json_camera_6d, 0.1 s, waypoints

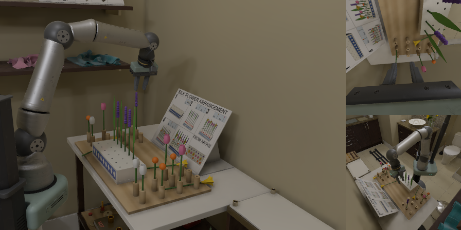R -145 -123 1511, -23 78 59, -86 12 -50, 30. Camera 670, 4 -95 -31
{"arm": {"position": [-0.145, -0.123, 1.511], "rotation": [0.454, 0.621, -0.639, -0.860, 0.118, -0.496], "gripper": 0.030}}

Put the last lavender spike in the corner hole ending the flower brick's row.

{"arm": {"position": [-0.157, -0.126, 1.609], "rotation": [0.448, 0.623, -0.641, -0.864, 0.117, -0.490], "gripper": 0.030}}
